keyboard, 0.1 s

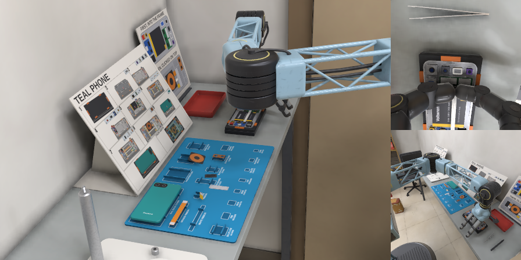R 133 729 1529, 0 100 0, 95 0 -32, 0, tips 0 -13 158, 30 115 165, 0 9 161, -30 117 163. Camera 759, -3 46 89, 100 7 0

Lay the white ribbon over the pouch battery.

> a1 r1 s1
